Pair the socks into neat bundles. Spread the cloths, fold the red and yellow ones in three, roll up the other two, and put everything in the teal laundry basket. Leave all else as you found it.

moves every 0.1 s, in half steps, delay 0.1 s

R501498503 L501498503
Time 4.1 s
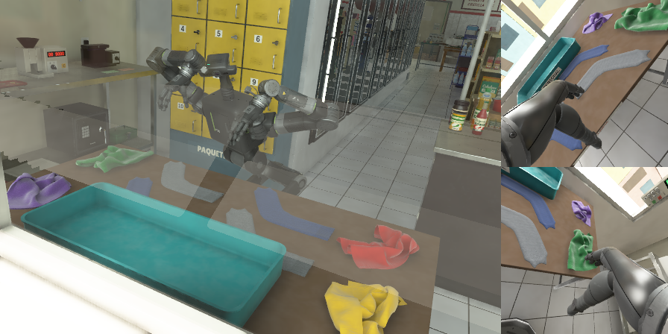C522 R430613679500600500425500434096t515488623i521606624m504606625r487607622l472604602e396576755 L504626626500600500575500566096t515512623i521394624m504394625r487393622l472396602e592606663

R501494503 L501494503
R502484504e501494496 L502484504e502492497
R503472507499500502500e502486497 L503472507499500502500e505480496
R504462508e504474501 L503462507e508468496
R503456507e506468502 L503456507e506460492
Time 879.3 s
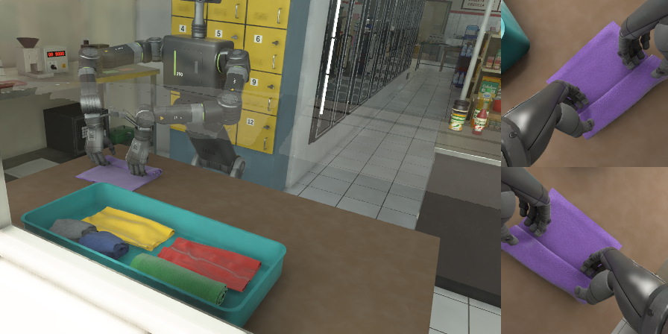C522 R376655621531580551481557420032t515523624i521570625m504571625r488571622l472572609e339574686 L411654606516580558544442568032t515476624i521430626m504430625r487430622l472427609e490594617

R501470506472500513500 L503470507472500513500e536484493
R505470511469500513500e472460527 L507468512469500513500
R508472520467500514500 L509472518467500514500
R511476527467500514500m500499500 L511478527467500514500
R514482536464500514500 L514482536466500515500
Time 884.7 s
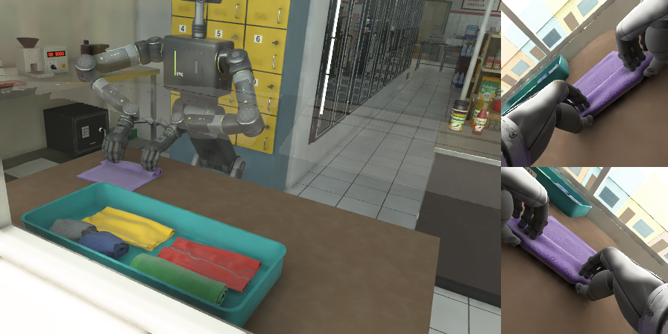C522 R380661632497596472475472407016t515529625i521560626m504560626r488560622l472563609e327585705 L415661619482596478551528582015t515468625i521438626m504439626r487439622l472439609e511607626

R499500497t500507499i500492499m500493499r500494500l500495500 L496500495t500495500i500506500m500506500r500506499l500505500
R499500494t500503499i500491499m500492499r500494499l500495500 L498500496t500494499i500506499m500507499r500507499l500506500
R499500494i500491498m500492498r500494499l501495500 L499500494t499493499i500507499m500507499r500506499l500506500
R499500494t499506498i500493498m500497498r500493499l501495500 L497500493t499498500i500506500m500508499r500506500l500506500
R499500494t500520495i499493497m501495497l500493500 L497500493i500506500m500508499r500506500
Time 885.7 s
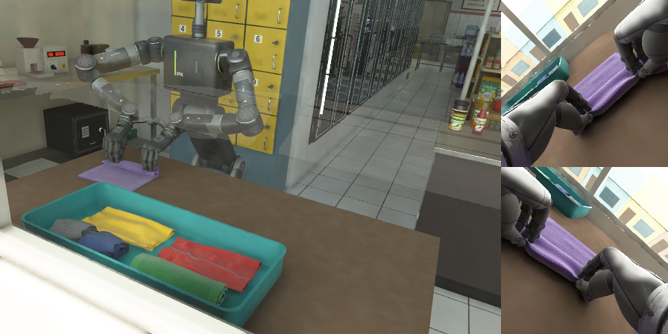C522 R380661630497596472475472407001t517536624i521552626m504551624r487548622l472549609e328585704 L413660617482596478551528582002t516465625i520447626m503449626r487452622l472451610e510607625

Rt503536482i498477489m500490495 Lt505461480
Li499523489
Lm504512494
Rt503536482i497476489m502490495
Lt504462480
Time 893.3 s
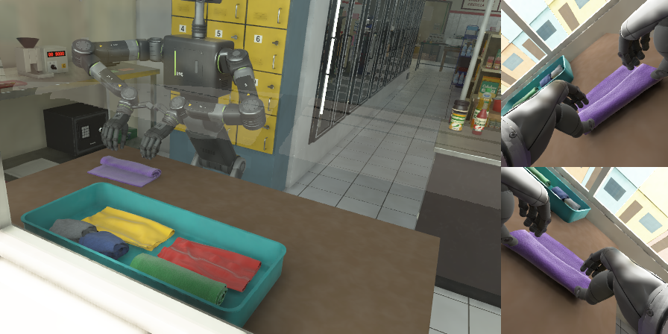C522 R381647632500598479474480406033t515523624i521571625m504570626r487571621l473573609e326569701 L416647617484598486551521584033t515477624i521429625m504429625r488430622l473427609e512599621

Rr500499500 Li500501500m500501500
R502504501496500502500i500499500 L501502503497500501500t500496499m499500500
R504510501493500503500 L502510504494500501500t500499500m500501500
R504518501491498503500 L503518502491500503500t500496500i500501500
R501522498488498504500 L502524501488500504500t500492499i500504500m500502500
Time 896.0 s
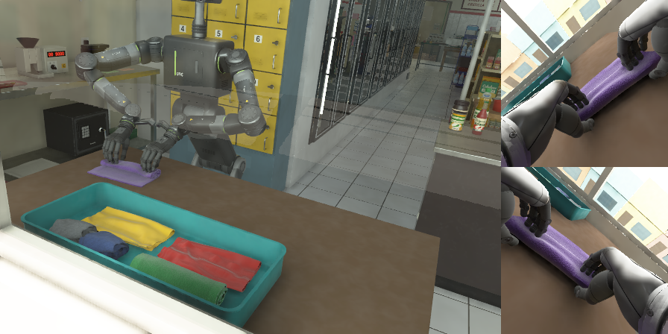C522 R381661631496595469476469408032t515523624i521570625m504570625r487570621l473573609e329583701 L416661616480595476550531581032t515476624i521430625m504430626r488430622l473427609e513606626

Lr499500499
R500498500m501499499 L500496500
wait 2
Rm500499500 Lr500500501
Rt500504500i500496500m500496500r500495500l500495500 Lt500496500i500504500m500504500r500504501l500505500
R499500497 L499498497
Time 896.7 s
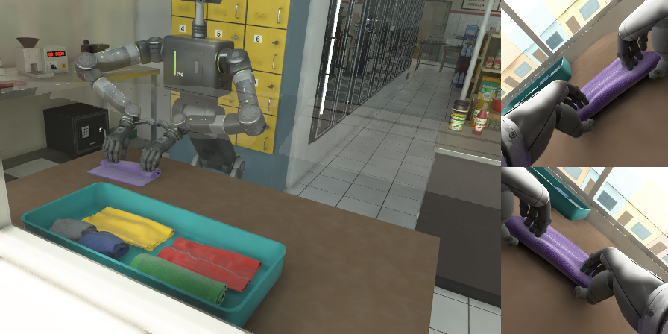C522 R381661631496595469476469408032t515523624i521570625m504570625r487570621l473573609e329583701 L416660616480595476550531581031t515476624i521430625m504430625r487430621l473427609e513606626

R498498496t500504500i500495500m500496500r500495500l500495500 L498498496i500505500m500504500r500506500l500505500
R498498496t500504500i500495500m500496500r500495500l500495500 L498498496t500497500i500505500m500504500r500506500l500505500
R498498496i500495500m500496501r500495500l500495500 L498498496i500505500m500504500r500506500l500505500
R499500494t500504500i500495500m500496500r500495500l500495500 L498498496t500497500i500505500m500504500r500506499l500505500
R499500494t500504500i500494500m500495500r500495500l500495500 L496498495t500497501i500505500m500504501r500507499l500505500
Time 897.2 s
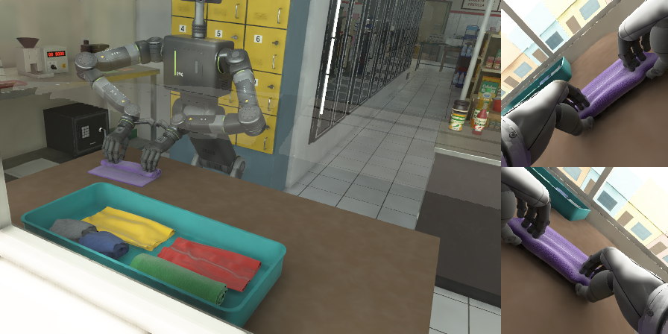C522 R381661630496595469476469408021t515528624i521564626m504565625r487563622l472565609e329582701 L415660615480595476550531581020t515472624i521437626m504436625r487437622l472435609e512606625

R499500494t499505500i500494500m500495500r500495500l500495500 L496500495t499496501i500506500m500504501r501506500l500505500
R499500494t499505500i500493500m500495500r500494500l500495500 L496500495t499495500i500506500m500505500r501505500l500505500
R499500494t499502499i500492499m500494499r500494500l500495500 L496500495t499493499i500507499m500506499r500506500l500505500
R497500493i500491499m500494499r500494499l500495500 L496500495t499492499i500508499m500506499r500506499l500505500
R497502493t499503499i500491499m500494500r500493499l500495500 L497500493t499497499i499508499m500506500r500506499l500505500
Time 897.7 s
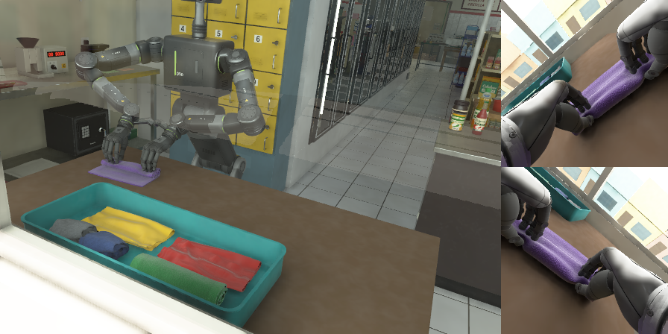C522 R381660628496595469476469408015t516528625i521557627m504560626r487556622l472557609e329582700 L414660614480595476550531581012t516469625i522443626m504442626r488445622l472443609e512606625

R498502496i500491498m500494500r500493499l500495500 Li499502499m500506500r500506499l500505500
Rt499505499i499495498m500494499r501494500l500495500 Lm500506500r500505500l500505500
R498502499i499497499m500493499 Lm500507499
Rm500493499 Lt500490498i500506499m500503498
Rm500495499r500498499 Lt501476492i499514495m501506495
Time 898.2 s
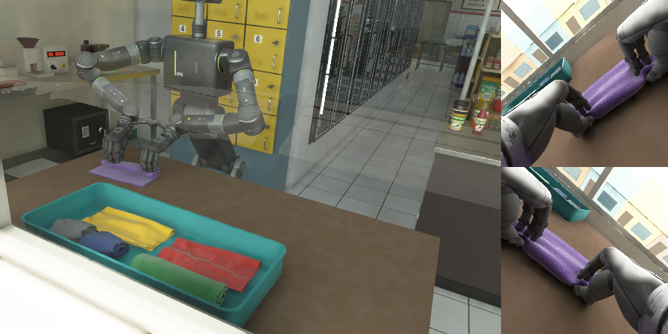C522 R380660627496595469476469408013t517524626i521550626m504554626r487549623l472549609e329582700 L414659613480595476550531581010t516471625i521445626m504448627r487452622l472451609e511606625

Rt499520495i499491497m501495497 Lt503463485i498521492m501510494
Rt501534489i498484493m501492495 Lt504461482i498522490m501512494
Rt503543481i498478489m501489493
Rt502540482m501488494 Lt502463482i496522490m502513494
Lt503463481i497523489
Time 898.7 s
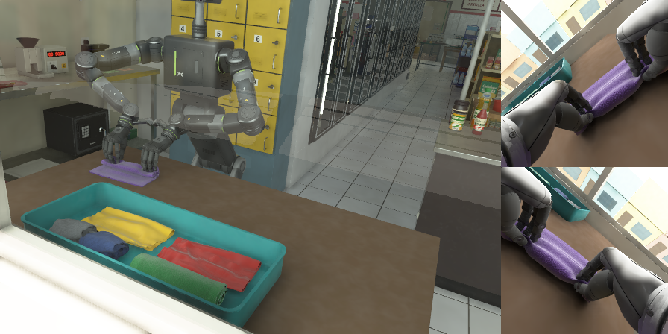C522 R380660627496595469476469408005t519530625i523548625m504552626r487548622l472549609e329582700 L414659613480595476550531581003t517465625i522447626m503448626r487452622l472451609e511605625

Ri497478489 Li497524489
Rt502538482m500488494
Lt501463481
R501502503 L501504503
R502502508503502499500 L504504508504498498500
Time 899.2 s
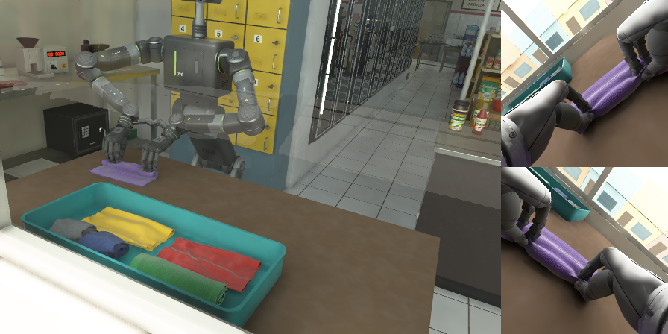C522 R380660627496595469476469408003t519532625i521550626m507551625r487547622l472549609e329582700 L414659613480595476550531581003t519465625i521447626m509448627r487452622l472451609e511605625

R504500515506502499500 L508502517
R506498523506502499500e497492501 L510500524507498497500
R507494529508500498500 L514498529511500495500
R509492530512500496500 L516494530513500495500
R510490528516500494500 L514490529514500493500
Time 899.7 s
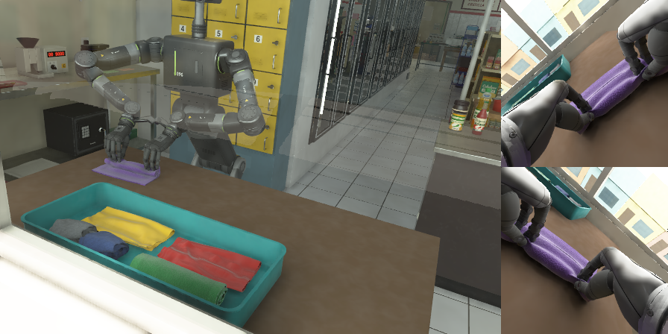C522 R382659631497596473475473407003t519532625i521550625m507550625r487548622l472549609e329580700 L416659617482596480550526582003t519465625i521447626m508448627r487452622l472451609e512606625

R511486527517502492500 L513486528516500491500t501462481e500484490
R507482519520500492500 L510484521518500491500
R503482509523500491500 L506484509523500491500m497513493
R498482496524500490500 L501482496527498489500
R495482487527500489500e507450483 L495482487527500489500
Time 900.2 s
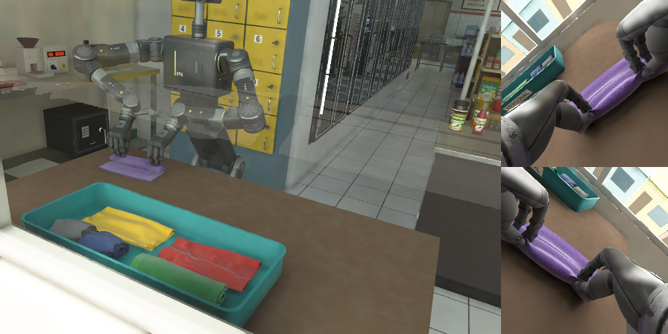C522 R384656637504599489473490404003t519532625i521549625m507550625r487547622l472549609e327574700 L418656623489599495552510585002t519465625i521447626m509448626r487453622l472451609e512602623

R491480482527500489500e508442481 L491482482525500488500
R489482478527500489500 L491482477525500488500
R490486476527500489500 L490486476528500487500
R490490476527500489500 L490490476527500489500
R489494478527500489500 L490494476527500489500
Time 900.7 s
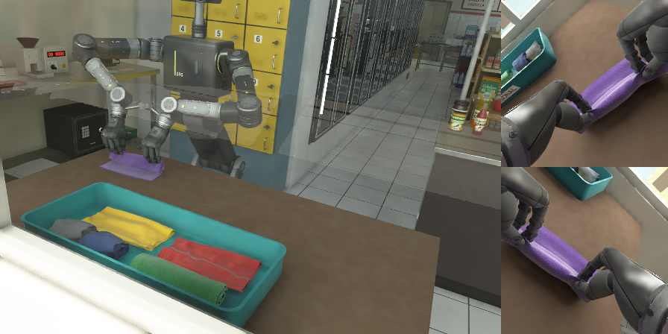C522 R382652633514598513474516405002t519531625i521549625m507549625r487547622l472549609e330562696 L417652619499598519551484585002t519466625i521448626m508449626r487453622l472451609e508596619

R488498475527500489500 L491498474527500489500
R488502475527500489500 L491502474527500489500
R488506475527500489500 L489506473527500489500e464488493
R490508476527500489500 L489508473525500488500
R490508476527500489500 L489508473525500488500
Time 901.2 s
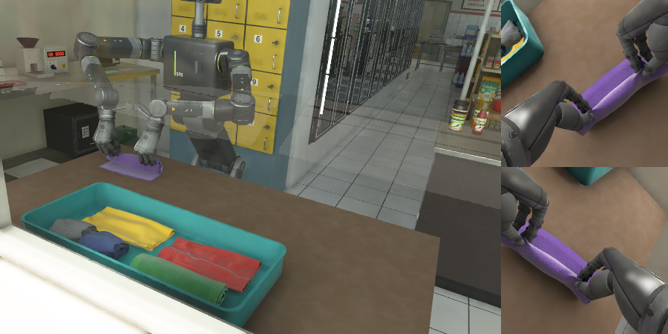C522 R379653626524590536477541412002t519531625i521548625m507549625r487547622l472549609e335561689 L414652613509590543548458577002t519466625i521448626m508449626r487453622l472451609e501593617

R490512479524500490500t502539481 L491512477524500490500
R492516480521500490500 L490514479521500490500
R491518482520500492500 L492518480518500491500
R491520484519500493500 L492520483517500492500
R493518488513500495500 L496520488513500495500
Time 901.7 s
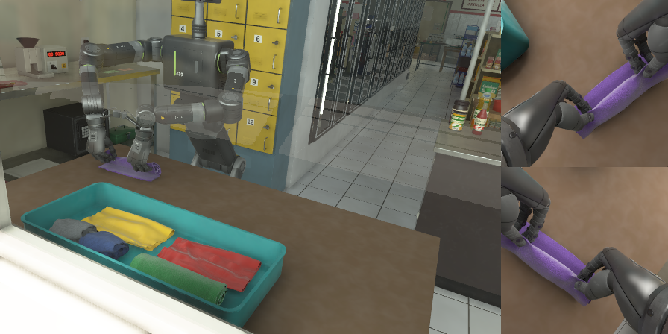C522 R377656621532578554482561423002t519531625i521548625m507548624r487547622l472549609e342571682 L411656607517578560543439566002t519466625i521448626m508449626r487453622l472451609e489593617

R496514492509500497500 L498516492511500495500
R498508496506500499500 L501508496507500497500
R500502500503500499500 L500502500
R501500503
hold
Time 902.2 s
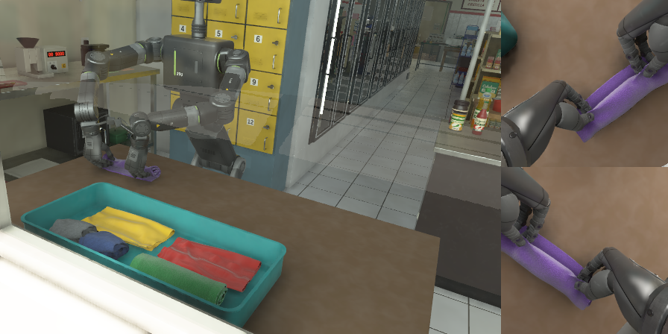C522 R376659619534572560484568428002t519531625i521548625m507548624r487547622l472549609e348576679 L411659605520571567541432561002t519466625i521448626m508450626r487453622l472451609e483594618

hold
R498496503t501537484i498482491m498492496r500501500l500502500 L503494499t500465484i498520491m497510495r500498500l500498500
R498494503498500499500t499522492i499497497m498503499r499508501l499508501 L501492498497500501500t498481493i499504498m496499498r499490501l499491501
R497492501t497500499i500514501m498516501r499518501l499519501 L501490498t496503499i500487501m497487500r499477502l499481501
R497492501496500502500t496490500i500519501m500520501r500520501l500520500 L501492498496500502500t495513500i500483500m498481499r500479500l500480500
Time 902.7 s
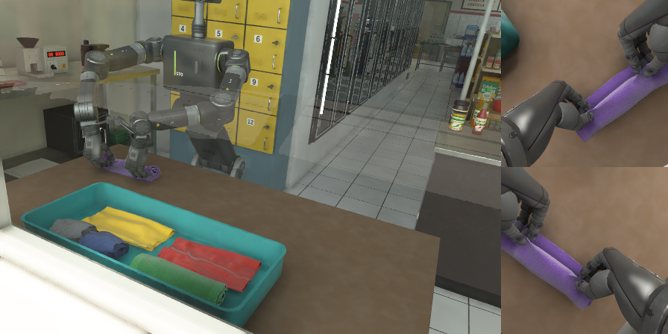C522 R376659619535572560484567428003t519533624i521551625m504552625r487552622l471554610e348576679 L410658604519572566541433562003t519464624i521445627m505447626r487447622l471446610e484594618

R498490499493500503500t496487500i500518500m500515500r501512499l501513499 L499490497493500503500t495516500i500483499m499483499r501486499l501487499
R499490497491500503500t498489500i500513499m500511500r501508499l501507499 L498490496492500504500t498512500i500490498l501492499
R498488496491500503500t500497500i500505499m500504500l501504499 L497488498491500503500t500504500i500497499m500497500
R498486496491500503500l501503500e493482500 L498488496491500503500t501500500l501498500
R498484496489500505500i500499500m500499500 L498484496487500505500t500499500i500501500
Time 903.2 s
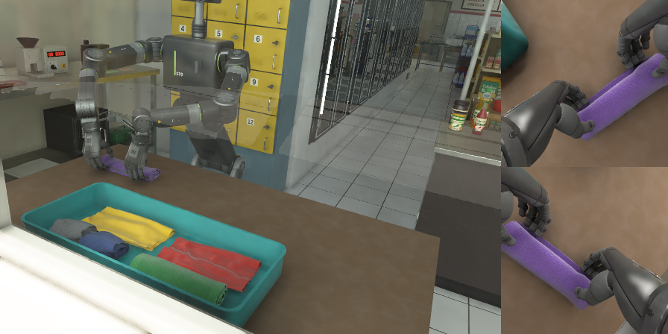C522 R375657617533577555482562424036t515521624i521572625m504572625r488571622l472573609e346574680 L410656603517577562543438566036t515479624i521428625m504428625r487428622l472427609e486593617

R499480497486500507500t500501500r500501500 L499480497484500506500t500499500i500501500m500501500
R500474500479500510500 L500474500480500508500
R499470502473500511500 L499472502476500510500e531484494
R501470506471500511500 L501470506472500513500e538484494
R504470512471502511500 L504470512469500513500
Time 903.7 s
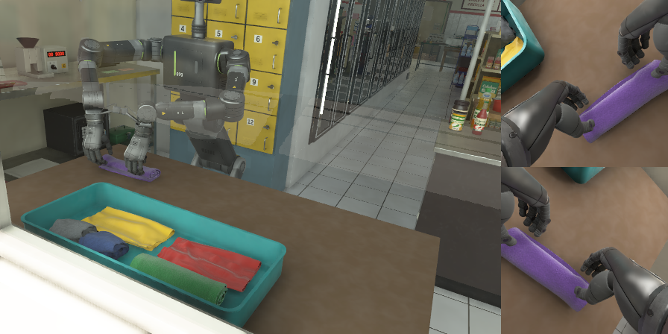C522 R375653616527586543479549415034t515523624i521571625m504571625r488572622l473574609e340565684 L410652601512586549546451574034t515478624i521429625m504429625r487428622l473427609e492591616

R508474520469500513500 L508474520469500513500
R511476527467500514500e477464528 L512476525467500514500
R515482534467500514500e469490535 L514482533466500515500
R516486540467500514500 L516486540466500515500
R516494540467500514500 L517494543469500513500
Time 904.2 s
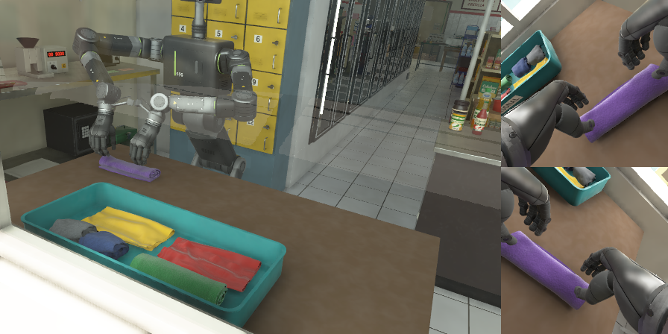C522 R377647621515598513474517405034t515523624i521571625m504571625r488572622l473574609e333556691 L412646606499598519551484585034t515478624i521429625m504429625r487428622l473427609e503589616

R514494536467500514500 L514494536469500513500e525510512
R512502532469500513500 L512502532469500513500
R512502525471500511500 L511502527471500511500
R509506518474500509500 L510506521474500509500
R505504513480500508500 L505504513480500508500
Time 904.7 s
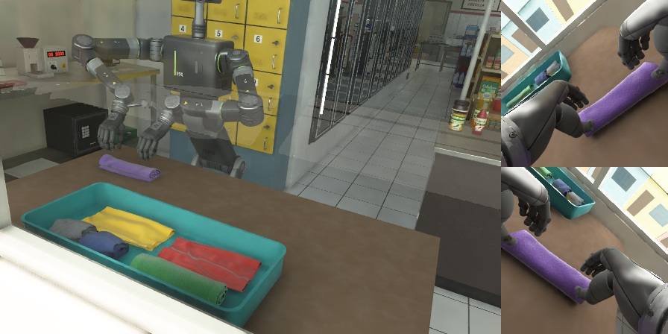C522 R380647628503599486474487404034t515523624i521571625m504571625r488572622l473574609e328564699 L415646613487599492551514585034t515478624i521429625m504429625r487428622l473427609e510594619

R503502507489500505500 L503502507
R502500504496500502500
hold
hold
R503502507494500501500 L502502508493500503500
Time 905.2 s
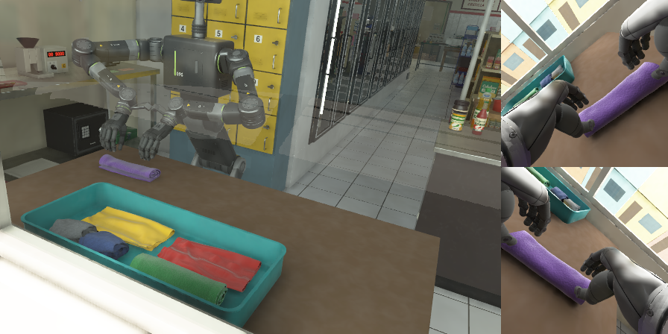C522 R380647629500598479474479406034t515523624i521571625m504571625r488572622l473574609e327568700 L415647614485598486550520584034t515478624i521429625m504429625r487428622l473427609e511597620

R505508511489500505500e503520499 L504508512487502505500
R507516514486500507500e503528499 L506518516484502506500
R507520512483500508500e504536501 L505522513483500508500
R504526508487500505500e504536501 L503526509488500507500
R501526503e506528499 L501526503493500503500
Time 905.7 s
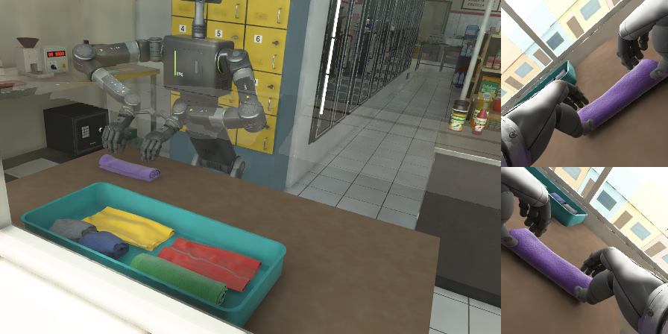C522 R381651631495595468476468408034t515523624i521571625m504571625r488572622l473574609e327574700 L416651616479594474550533580034t515478624i521429625m504429625r487428622l473427609e512601623

R500524500496500502500e507522497 L500524500496500502500
R498522499e506518499 L500522500
R500518500497500501500e502514501 L500518500497500501500
R498512499 L498510499
L500504500
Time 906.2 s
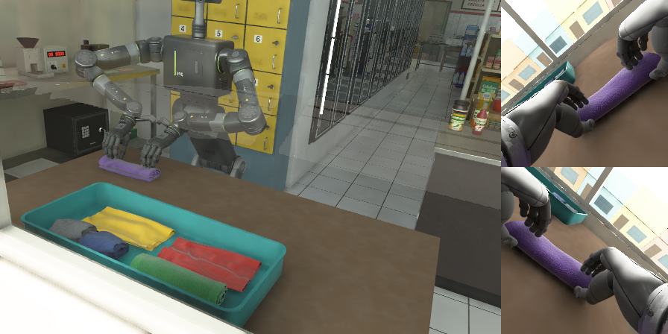C522 R381657630494594465476465409034t515523624i521571625m504571625r488572622l473574609e329580700 L415657616478593472549536579034t515478624i521429625m504429625r487428622l473427609e513605625

hold
hold
R501502503 L502502501
R501506503 L502506501
R501510503 L502508501
R502510501 L499508502
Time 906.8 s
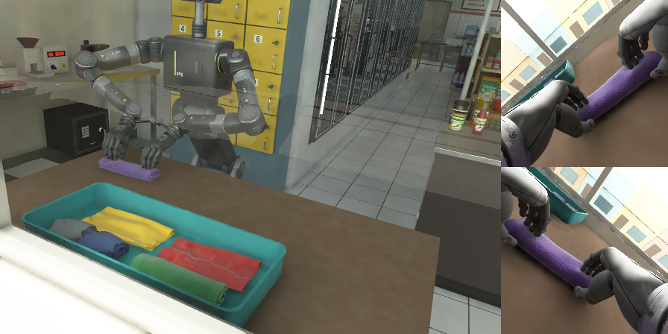C522 R381658630494594465476465410034t515523624i521571625m504571625r488572622l473574609e329581700 L416658616478593471549536579034t515478624i521429625m504429625r487428622l473427609e512605625

R502510501 L499510502
R502510501 L501512503
R501512503i500499500 L502512501
R500498500 L500498500
R499494502
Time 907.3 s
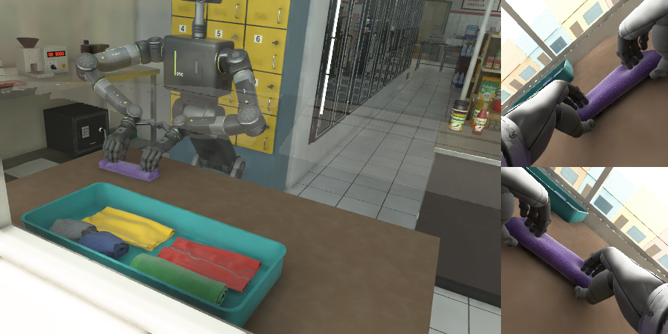C522 R381661630494593465476464410034t515523624i521572625m504571625r488572622l473574609e330583700 L416661616478593471549536579034t515478624i521429625m504429625r487428622l473427609e512607626

R499496502500500500500m500501501 Lr500501499
Ri501499501 Lm499500501
hold
Ri500498500
R500500500i500496500m500499500 Li500501500m500501500
Rt500505500i500492499m500495500r500495500l500496500 Lt500495500i500505500m500506500r500504500l500505500
R499500497m500494500 L499498497
